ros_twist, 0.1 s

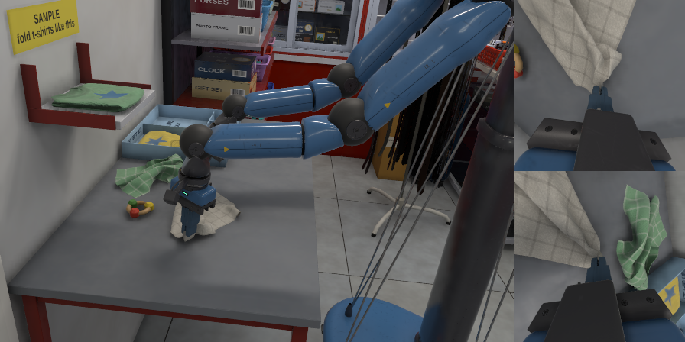R 696 -27 859, 47 14 -87, 88 -20 44, 2. L 649 268 860, 9 -5 -99, -86 50 -10, 2. Base. Camera 457 1141 1443, 5 -90 -43, -99 -8 7

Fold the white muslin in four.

right_twist: {linear: {x: 0.015, y: -0.003, z: -0.023}, angular: {x: 0.00, y: 0.00, z: 0.00}}
right_gripper: {position: 0.000}
left_twist: {linear: {x: 0.027, y: -0.007, z: -0.022}, angular: {x: 0.05, y: 0.06, z: 0.00}}
left_gripper: {position: 0.000}
cmd_vel: {linear: {x: 0.000, y: 0.000}, angular: {z: 0.00}}
